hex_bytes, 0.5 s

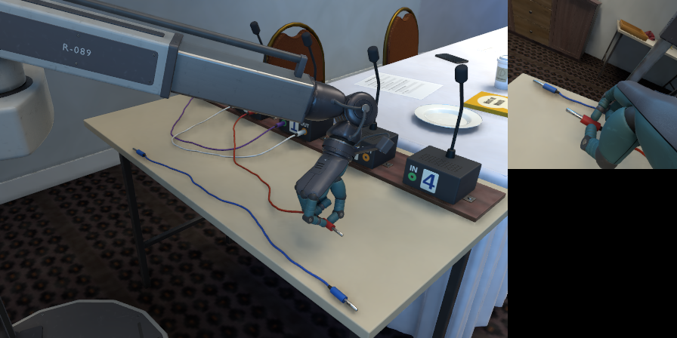R 133 497 658, 14 97 -22, -85 0 -52, 0, tips 18 37 105, 20 56 103, 7 32 72, -8 28 66, -17 31 57. Base. Camera 549, 0 49 87, 100 1 0

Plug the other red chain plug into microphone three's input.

5856B06359357DA37CFFF800800800800800800800800800800800800800800800800800800
